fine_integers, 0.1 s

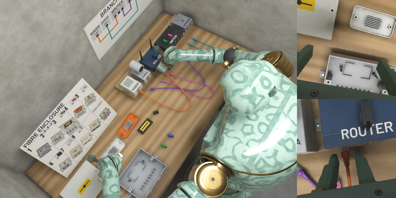R 576 -209 63, 45 3 -89, 6 -100 0, 27. L 418 385 157, 27 0 -96, 0 -100 0, 110. Base. Camera 40 400 1303, 34 -30 -89, -81 -58 -11
57605,-20899,6319,-30422,-994,-7321,2736,41774,38479,15704,31131,-2,4208,11000,0,0,0

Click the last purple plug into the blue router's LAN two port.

56590,-20498,9178,-30344,-1516,-7158,2735,41714,38467,15740,31132,-3,4218,11000,-11,-1,-2
